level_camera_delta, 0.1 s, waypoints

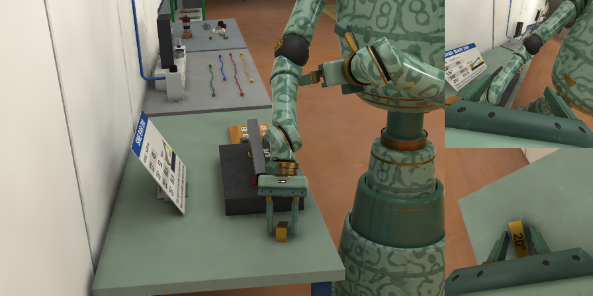R 99 655 1065, -9 87 -49, -98 0 18, 43. L 210 314 1120, -27 34 90, 95 -3 30, 110. Base. Camera 674, -2 39 92, 100 6 0

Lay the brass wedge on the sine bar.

R500501500500499500473 L501499500 B501500501
